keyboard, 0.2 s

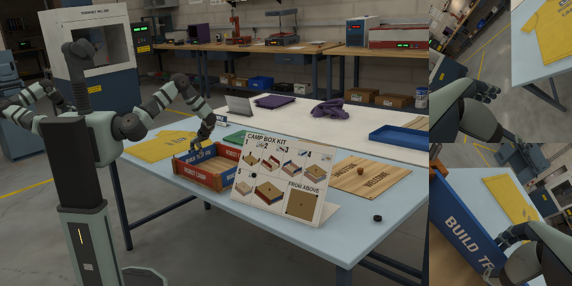R -167 742 1910, -1 100 8, -66 -7 75, 36, tips 12 15 105, 20 63 105, 5 63 106, -8 34 54. L -856 552 2099, -1 100 -1, -23 -1 -97, 81, tips 13 10 103, 18 -89 104, 3 -89 105, -11 -90 102. Base. Camera 1613, -3 34 94, 99 10 0

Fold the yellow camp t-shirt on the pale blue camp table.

R> r9
